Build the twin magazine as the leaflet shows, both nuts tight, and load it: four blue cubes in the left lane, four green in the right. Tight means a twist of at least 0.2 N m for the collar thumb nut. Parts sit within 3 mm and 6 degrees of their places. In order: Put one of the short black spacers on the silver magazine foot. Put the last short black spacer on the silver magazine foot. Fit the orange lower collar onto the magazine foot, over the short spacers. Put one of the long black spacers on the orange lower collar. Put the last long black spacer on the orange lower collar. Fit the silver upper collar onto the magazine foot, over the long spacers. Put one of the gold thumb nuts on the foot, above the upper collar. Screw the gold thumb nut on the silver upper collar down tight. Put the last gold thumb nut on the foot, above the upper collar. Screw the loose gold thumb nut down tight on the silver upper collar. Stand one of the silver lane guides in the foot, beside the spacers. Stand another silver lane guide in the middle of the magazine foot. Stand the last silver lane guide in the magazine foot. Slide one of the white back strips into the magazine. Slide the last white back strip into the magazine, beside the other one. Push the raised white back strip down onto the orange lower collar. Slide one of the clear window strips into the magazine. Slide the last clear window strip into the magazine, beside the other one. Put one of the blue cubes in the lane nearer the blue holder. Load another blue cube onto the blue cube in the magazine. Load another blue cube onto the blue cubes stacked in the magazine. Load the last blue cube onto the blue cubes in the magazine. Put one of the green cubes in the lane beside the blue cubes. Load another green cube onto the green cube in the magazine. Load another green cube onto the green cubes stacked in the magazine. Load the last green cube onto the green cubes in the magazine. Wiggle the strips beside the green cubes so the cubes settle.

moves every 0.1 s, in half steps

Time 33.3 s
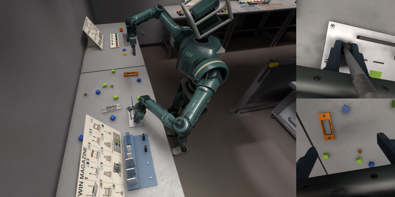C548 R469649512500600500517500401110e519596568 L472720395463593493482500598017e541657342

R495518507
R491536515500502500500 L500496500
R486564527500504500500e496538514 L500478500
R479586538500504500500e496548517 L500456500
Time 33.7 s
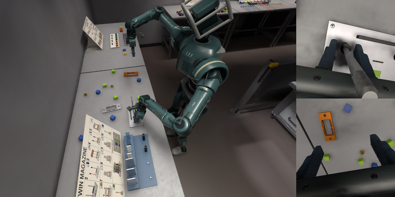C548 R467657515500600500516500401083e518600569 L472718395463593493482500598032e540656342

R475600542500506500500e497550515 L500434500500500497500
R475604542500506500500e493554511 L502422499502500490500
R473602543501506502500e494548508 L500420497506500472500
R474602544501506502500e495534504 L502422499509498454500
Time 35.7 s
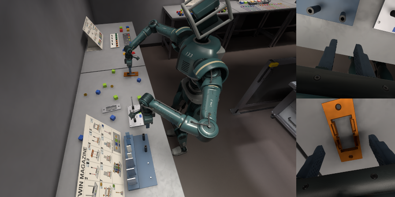C548 R454716537500600501505501400082e511624569 L496687364500600500482500598032e560637325

R500548500497498500500
R500552500
R500546500
R500536500
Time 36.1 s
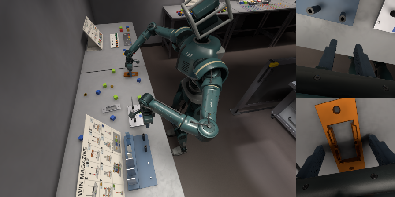C548 R454726537500600499506499400082e509628566 L495687365500600500482500598032e560637325

R500520500
hold
hold
hold
R500500500500500500467
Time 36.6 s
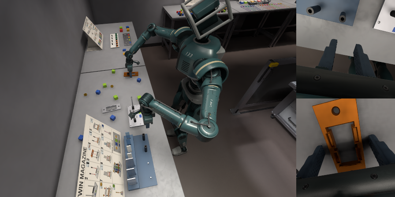C548 R454727538500600499506499400082e508630566 L495687364500600500482500598032e560637325

hold
hold
hold
hold
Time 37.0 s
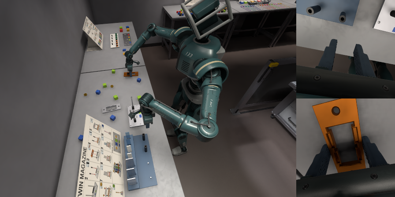C548 R454727538500600499506499400058e508630566 L495687365500600500482500598032e560638325

hold
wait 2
R500480497500502500500
R502460490500506500500
R506442464500518500500e501468504
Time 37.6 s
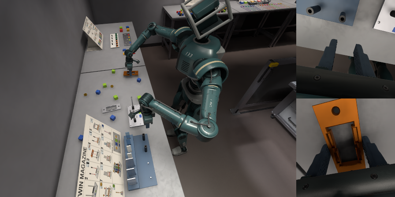C548 R454722536500600499502499400058e509628567 L495687365500600500482500598032e560638325

R515436433502530499500
R520438411502540499500
R524446400500548500500
R526450396500550500500
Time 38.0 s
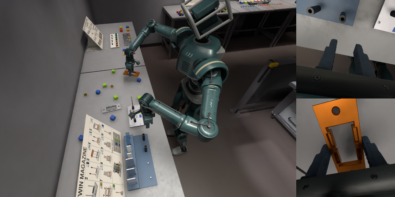C548 R459709516500600500471500404058e507621564 L495687364500600500482500598032e560638325

R525450392500550500500
R524452394500550500500e466474456
R524458400500548500500e465472448
R520474424499536498500
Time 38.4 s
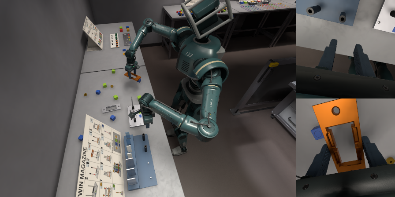C548 R464700495500600501440501420058e499616555 L495687364500600500482500598032e560637325

R513490450499524498500
R505498475498514501500
L500500500
hold
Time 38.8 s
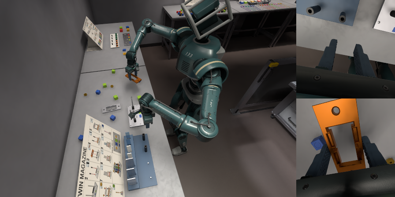C548 R465700490500600500433500426058e497615550 L495687364500600500482500598032e560638325

hold
B502500504
B508499516
B517498533
B525497549
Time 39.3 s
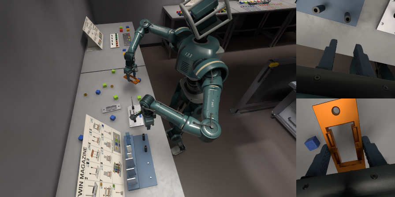C548 R460699484499600500437500423058e489615546 L497686360499600500478500597032e563638324

B531497560
B534497567
B535497567
B532497562
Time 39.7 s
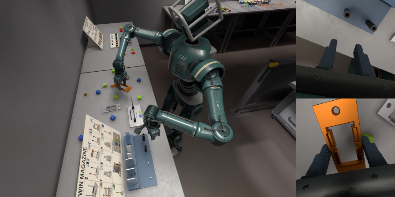C548 R443700458500600500453500412058e460615524 L502687343500600500459500591032e574638320

B526497552
B519498538
B510499521
hold
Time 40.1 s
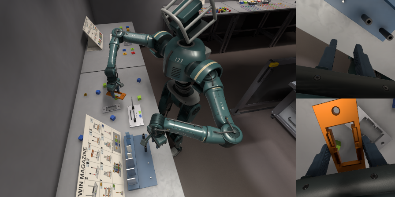C548 R435700440500600500463500407058e444615508 L508687333500600500449500586032e582638319

hold
hold
hold
hold
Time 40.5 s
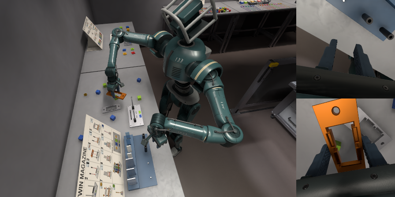C548 R435700440500600500463500407058e444615508 L508687333500600500449500586032e582638319

R500498500
hold
hold
hold
R502480499
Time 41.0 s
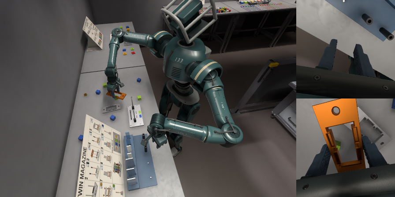C548 R435699440500600500463500407058e444615508 L508687333500600500449500586032e582638319

R505458496500504500500
R519434485500512500500
R537422472500522500500
R560434453500538500500
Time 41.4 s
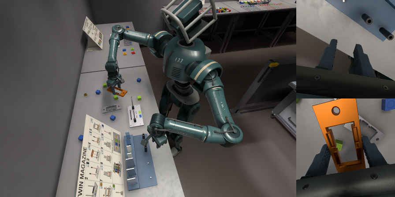C548 R441685436499600500452499412058e445610508 L508687333500600500449500586032e582638319

R577460439500550500500e500466440
R589482429500556500500e501470419
R591494428499556498500e504478411
R592498429499558498500
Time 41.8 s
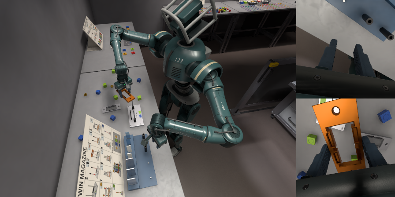C548 R459682421499600500421500439058e445604492 L508687333500600500449500586032e582638319

R592500429499558498500
R590502431500556500500
R580504437500552500500
R560510453499540498500
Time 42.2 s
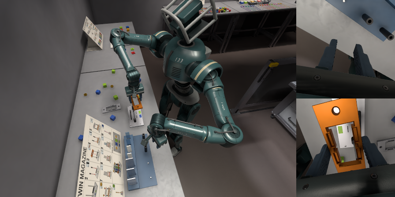C548 R477682407499600501403500474058e449602472 L508687333500600500449500586032e582638319

R538514471499526498500
R517510486
R505504496
hold
hold
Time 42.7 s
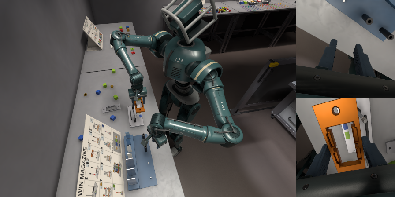C548 R481684404500600501402500482058e451603466 L508687333500600500449500586032e582638319

R485500507
R470502514
R460504520e490498529
R455504524498500501500
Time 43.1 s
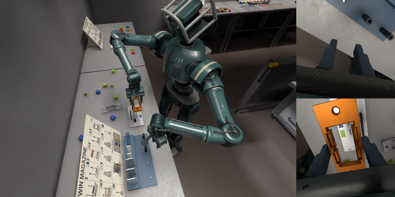C548 R476685407500600501402500482058e449603470 L508687333500600500449500586032e582638319

R460506520
R472510513
R484508506501500502500
hold
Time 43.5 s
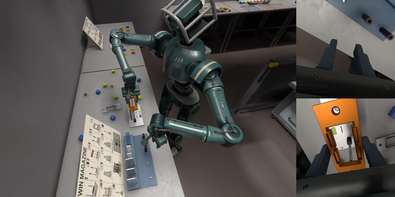C548 R469687410499600500402499482058e448604475 L508687333500600500449500586032e582638319

hold
hold
R503502500
R503506500
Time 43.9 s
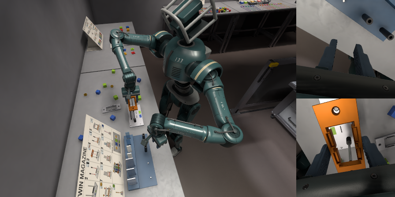C548 R469687410499600500402499482058e448604475 L508687333500600500449500586032e582638319

R503508500500500497500
R502510499
R498510501497500497500
R497510503496500495500
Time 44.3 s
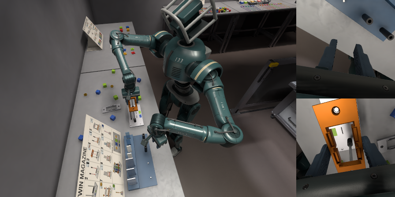C548 R469689410501600499402501482058e447606475 L508687333500600500449500586032e582638319

R497508503496500495500
R498508504497500497500
R498510504
R497512505
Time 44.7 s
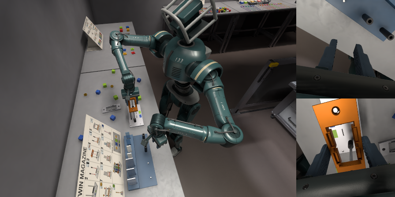C548 R469691409503600497402503482058e446607477 L508687333500600500449500586032e582638319

R498512504
R498510504503500500500
R498510504505500503500
R500508503505500506500
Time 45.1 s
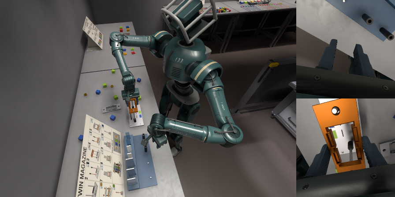C548 R469693409502600498402502482058e446608476 L508687333500600500449500586032e582638319

R501508502505500506500
R501508502
R501508502501500502500
hold
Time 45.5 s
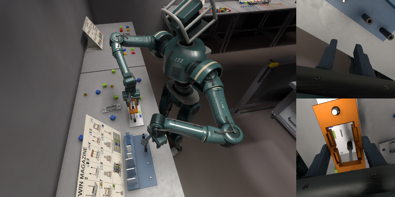C548 R469695410500600500402500482058e447609473 L508687333500600500449500586032e582638319

hold
hold
R501516502
R501536502
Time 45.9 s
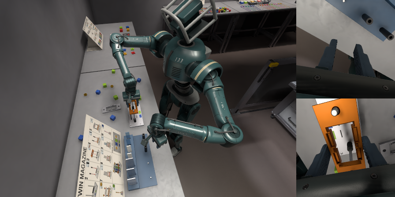C548 R469698410500600500402500482058e447609473 L508687333500600500449500586032e582638319

R501550502
R501556502
R501556502
R501554502e503528482
